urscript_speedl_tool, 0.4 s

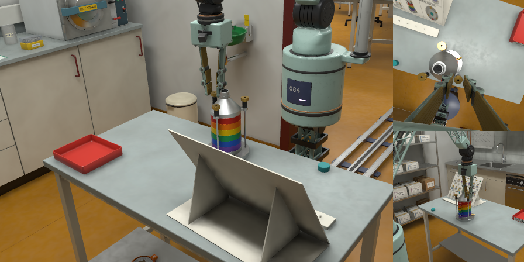R 29 522 1412, 0 100 0, -84 0 54, 34. Base. Camera 756, -3 44 90, 100 6 0

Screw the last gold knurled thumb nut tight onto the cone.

speedl(in_tool([0.000, 0.000, 0.000, 0.00, 0.00, -1.52]), a=5)
rq_move(206)
set_base([0.000, 0.000, 0.000])
